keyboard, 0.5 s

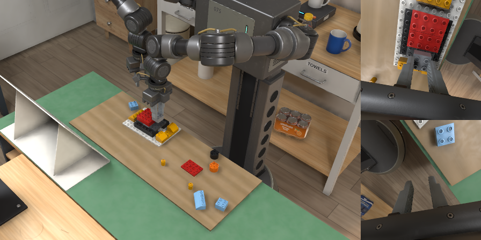R -127 1095 1467, 0 100 0, -92 0 -38, 29. L -54 1074 1250, 0 100 0, 64 0 77, 25. Base. Camera 1172, 2 66 75, 100 -3 0

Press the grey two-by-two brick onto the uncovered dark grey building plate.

L> a1 f24 w1 x25
